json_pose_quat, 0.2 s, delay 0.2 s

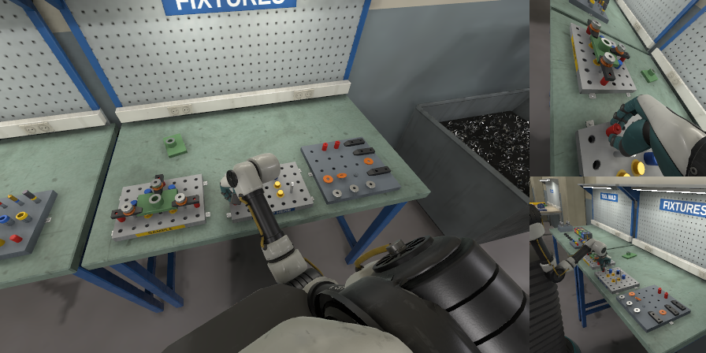R 478 -166 910, 0 0 -100, 87 50 0, 12, tips 14 32 124, 24 60 125, 6 59 126, -10 43 56, -22 42 51. Base. Head -30 50. Camera 58 -42 1535, 56 -32 -77, -50 -87 0
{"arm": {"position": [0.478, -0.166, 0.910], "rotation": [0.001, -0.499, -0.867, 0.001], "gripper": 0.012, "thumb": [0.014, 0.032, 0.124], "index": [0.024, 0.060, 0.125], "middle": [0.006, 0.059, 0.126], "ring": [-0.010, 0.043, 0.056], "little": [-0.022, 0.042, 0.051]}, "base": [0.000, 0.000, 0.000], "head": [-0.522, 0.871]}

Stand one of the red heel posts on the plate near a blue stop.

{"arm": {"position": [0.477, -0.165, 0.909], "rotation": [0.001, -0.514, -0.858, 0.000], "gripper": 0.000, "thumb": [0.014, 0.031, 0.124], "index": [0.023, 0.060, 0.125], "middle": [0.007, 0.059, 0.125], "ring": [-0.010, 0.044, 0.056], "little": [-0.021, 0.041, 0.052]}}
